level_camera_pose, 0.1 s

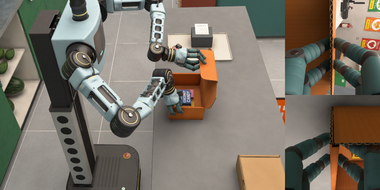R 99 1152 1109, 30 95 -1, 5 0 100, 3, tips 19 -7 129, 19 11 130, -19 11 130, -19 -8 130. L 220 973 1241, 97 25 -5, 25 -97 -2, 0, tips 18 6 130, 19 -6 130, -19 -6 130, -19 7 129. Base. Camera 2070, -4 68 73, 100 5 0
R525788527530595499505500600003t500500500i500500500m500500500r500500500 L555743560597525495525403498000t500500500i500500500m500500500r500500500 B500500500

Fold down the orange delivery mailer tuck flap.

R525788527530595498505500600000t500523486i500464475m500463473r500537472 L555752561600499495499400500000t500473483i500535474m500535474r500468476
